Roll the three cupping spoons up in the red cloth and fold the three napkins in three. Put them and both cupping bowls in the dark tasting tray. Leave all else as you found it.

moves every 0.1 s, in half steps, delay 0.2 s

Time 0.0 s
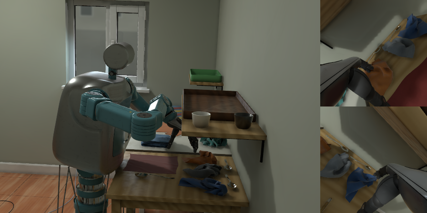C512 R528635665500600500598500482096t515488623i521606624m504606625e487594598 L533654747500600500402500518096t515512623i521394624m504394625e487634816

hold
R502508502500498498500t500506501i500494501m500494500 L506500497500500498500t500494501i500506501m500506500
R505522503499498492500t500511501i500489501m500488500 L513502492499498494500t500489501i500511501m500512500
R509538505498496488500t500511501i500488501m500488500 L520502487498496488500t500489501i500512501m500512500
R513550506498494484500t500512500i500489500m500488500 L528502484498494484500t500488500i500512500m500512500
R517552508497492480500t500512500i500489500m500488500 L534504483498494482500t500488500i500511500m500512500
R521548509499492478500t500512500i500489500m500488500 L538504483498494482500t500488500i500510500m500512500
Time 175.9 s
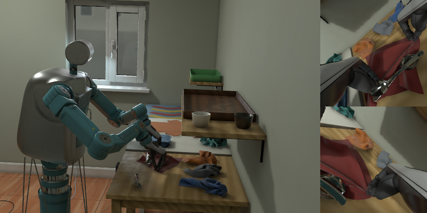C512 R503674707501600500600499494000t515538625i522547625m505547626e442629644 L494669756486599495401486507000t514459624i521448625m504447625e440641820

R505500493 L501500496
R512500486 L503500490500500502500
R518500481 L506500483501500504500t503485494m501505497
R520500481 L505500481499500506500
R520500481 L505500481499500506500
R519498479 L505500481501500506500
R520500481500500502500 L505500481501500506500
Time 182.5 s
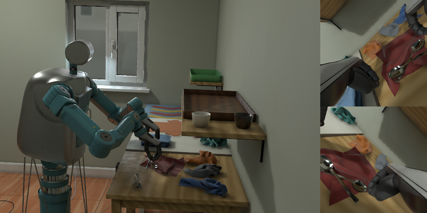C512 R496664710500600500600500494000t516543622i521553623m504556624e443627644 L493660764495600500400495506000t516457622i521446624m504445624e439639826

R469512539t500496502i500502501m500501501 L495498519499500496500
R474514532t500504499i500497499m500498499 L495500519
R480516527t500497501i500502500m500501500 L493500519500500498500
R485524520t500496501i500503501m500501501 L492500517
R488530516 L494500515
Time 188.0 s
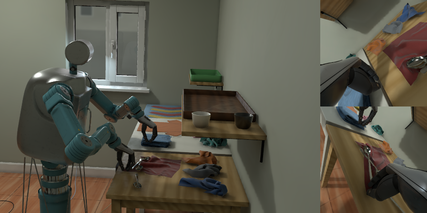C512 R463675703498600499593502537005t515537624i521557626m504557626e424626622 L489660773499600500400499506005t515464624i521443625m504444625e432638835

hold
hold
hold
hold
L496502482
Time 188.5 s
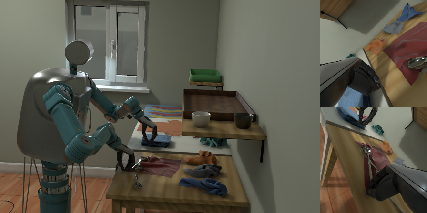C512 R463675703498600499593502537005t515537624i521557625m505557625e424626622 L489660773499600500400499506005t515464624i521443625m504444625e433638835

Rm499501500 L491504463
L487508451
Ri499500501m499501501 L485514450
L485518454502500500500e511512464
L488522457
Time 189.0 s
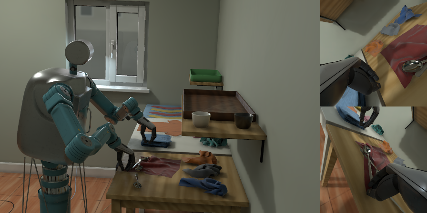C512 R463675703498600499593502537005t515537624i521557625m504557625e424626622 L488660767499600500400499506006t515464624i521443625m504444625e434640830

L491526463500500502500
L490530469
L490534475
Ri501501500 L492536483
Rm501501500 L494534487
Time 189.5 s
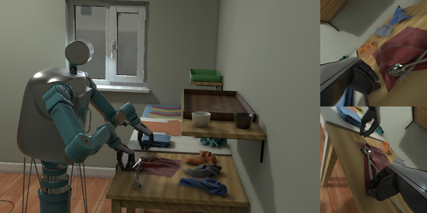C512 R463675703498600499593502537005t515537624i520556626m504557625e424626622 L484666757499600500400499506006t515464624i521443625m504444625e435644822

L497528492
Ri500501500 L497516496
hold
Ri500502500 L500500500
hold
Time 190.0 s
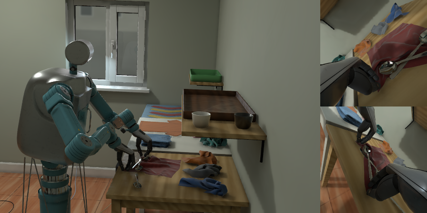C512 R463675703498600499593502537005t515537624i521556625m505557625e424626622 L483674754499600500400499506006t515464624i521443625m504444625e432646820

Rm499500500
L500502500
L500504500
Rm500500501 L500504500
L500504500
L500506500
L500506500
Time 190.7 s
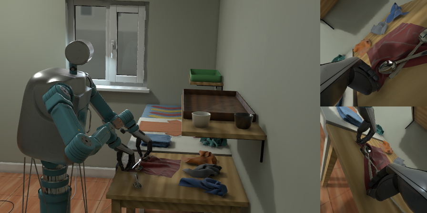C512 R463675703498600499593502537005t515537624i521557625m504557625e424626622 L483674754499600500400499506006t515464624i521443625m504444625e432647820

L500506500
L500506500
hold
Ri500500501 Li501500501
hold
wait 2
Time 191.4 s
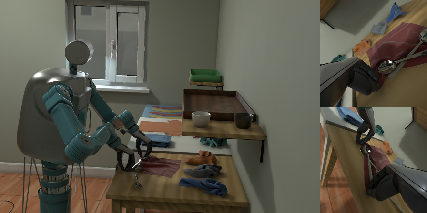C512 R463675703498600499593502537005t515537624i521557626m504557625e424626622 L483675754499600500400499506005t515464624i521444625m504444625e432647821

Rm501501500 L498506500i500498500
R498504498 L492506503
R497504496500498502500 L485506506500502502500
R495506495500496500500i500501500 L477506509502504502500i500498501
R495506493500494500500m499500500 L475506510502506502500
R495504493 L473506510
R495504493498496502500 L473506510500504502500
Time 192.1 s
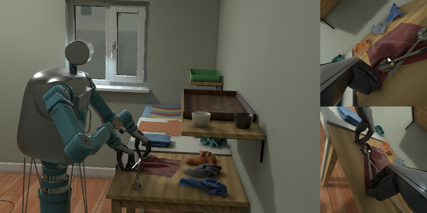C512 R462675703498600500592502538005t515537624i521557626m505557625e423625622 L481675755499600500400499507006t515464624i521443625m504444625e430647822

R495504493498496502500 L471506510500506502500i500501500
R495506493500494502500i500499499 L471506512
R495504493 L473506510503504504500i499502499
R495504493500496500500 L475506510503504504500
R495504497500496500500 L479504509500504502500
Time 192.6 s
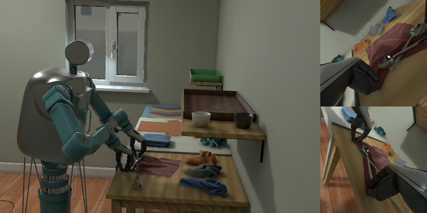C512 R462675701498600500591502542006t515537624i521558626m504557625e422623619 L474675757499600500401499511006t515464624i522442626m504444625e427647827

R495504497 L485504506500504502500i500501500
L490504503
hold
L498504500
hold
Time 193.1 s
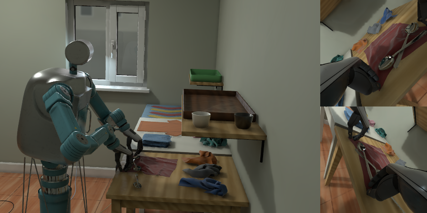C512 R461675700499600500590501544005t515537624i521557625m504557625e421622618 L470675759498600500401498515005t515464624i521444625m504444625e424647829

Rm501500500 Li500499500
R500494498 L498494500500500500500
R500478498i500499501 L498478500500500498500i501499500
R502464500500504498500 L502464498499500496500
R506464499501506496500m499500500 L501464496499502496500
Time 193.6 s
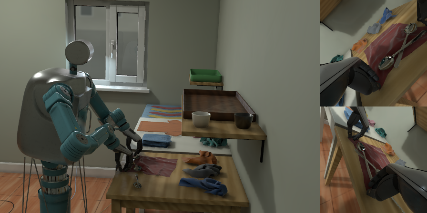C512 R461675700498600500590502544005t515537624i521557625m505557625e421622618 L469675759498600501401498515005t515464624i521443625m504444625e424647829

R516470498501508494500i500500499 L503470490499504494500
R527474494501510494500 L505474479499506494500i499500500
R543478492503510494500i500501500 L510478468499506494500
R555484486503510495500 L513484460499506494500
R557490486501510496500 L512488458499506496500
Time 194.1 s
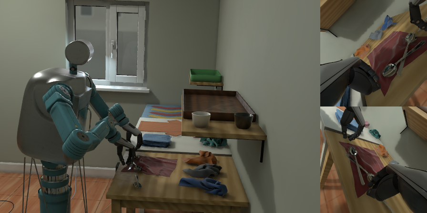C512 R464666699502600500592498539005t515537624i521556625m504557625e422620618 L470666756503600500402503517005t515464624i521443625m504444625e428646827

R551494489501508496500 L511494462499504496500
R535496493 L509498475
R516500496
hold
L500500500
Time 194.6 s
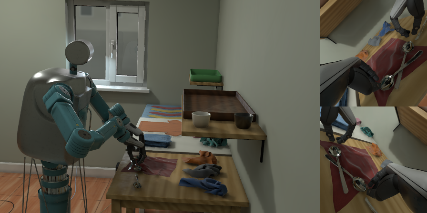C512 R477664696506600502594494532005t515537624i521557626m504557625e425619619 L473664747506600499402506521005t515464624i521443625m504444625e432647818

R500500500
Rt500497500i500503500m500503500 Lt500503500i500496500m500496500
Rt500491500i500508500m500509500 Lt500509500i500491500m500490500
Rt500490500i500510500m500510500 Lt500509500i500490500m500490500
Ri500507500
hold
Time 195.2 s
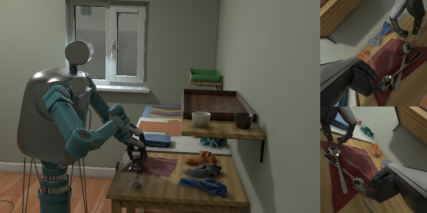C512 R477664696506600502594494532012t515533624i521560626m504560625e425619618 L473664747506600499402507521013t515467624i521439625m504439625e432647818

hold
hold
hold
R498508514 L495506495500502500500
R496514529e517516520 L493514491e498502500
R494522533500502498500e517520524 L491520491e494504501
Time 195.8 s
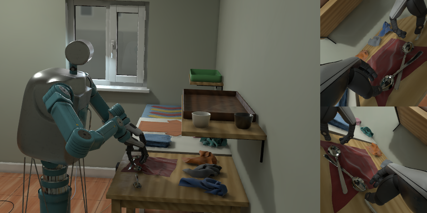C512 R477664697506600502594494532026t515526624i521567626m504567625e425619618 L473664747507600499402507521026t515473624i521432625m504433625e432647818

R496524529 L493524493e490506503
R497530519 L495528493498500500500e486506504
R498530512 L497530496e487506506
R499528506 L498528498
R500524502 L498526500
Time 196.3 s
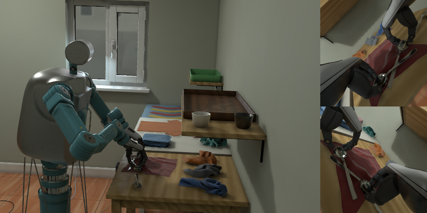C512 R476670703507600502595493532026t515526624i521567626m504567625e428624624 L472670745506600498403507522026t515473624i521432625m504433625e430648818

R500514498 L500514500
R500506498
hold
hold
hold
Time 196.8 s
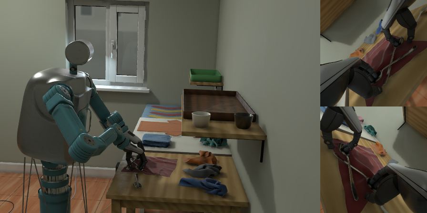C512 R476674704507600502595493532026t515526624i521567626m504567625e427626625 L471674744506600498403507522026t515473624i521432625m504433625e428649819

R502500502t500503500i500496500m500498501 L502500500t500498500i500502500m500502500
R504500501t500506500i500494500m500496500 L506500499t500496500i500504500m500504500
R506500501i500494500m500495500 L506500499t500496500m500504500
R506502501t500504500i500494500m500495500 L506500497t500496500i500504500m500504500
R506502501t500504500i500494500m500495500 L506500497500500498500t500497500i500504500m500504500
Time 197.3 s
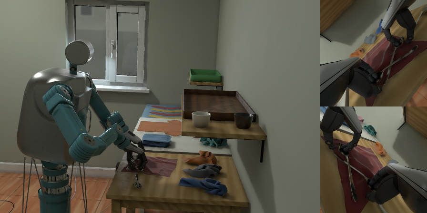C512 R477674704507600502595493532019t515530624i521563626m504564625e427626625 L472674744506600498403507522020t515471624i521435625m504435625e428649819

R506502501t500499500i500494499m500495500 L506502499t500497500i500504500m500504500
R506502501i500493499m500495500 L506502499t500497500i500504500m500504500
R504502501i500493499m500495500 L506500499t500502500i500504500m500504500
R502502502502498500500m500496500 Li500505500m500504500
Rt501506499i500498499m500500499 Li500505500m500505500
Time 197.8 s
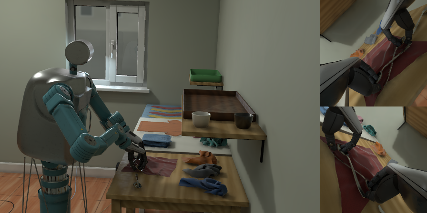C512 R478674704507600502595493532011t515530625i521555626m504557625e428626626 L474674744507600498403508522011t515467624i521441625m504441625e429649819

Rt501509498i499498498m500501499 Li500505500m500505500
Li500505500m500505500
R500502500t500507499i500496499m500498500 Lt500495499i500502499m500500499
Rt500506499i500495499 Lt501488497i500505497m500501498
Rt501507498i500494498m500497499 Lt501482495i500508496m500503498
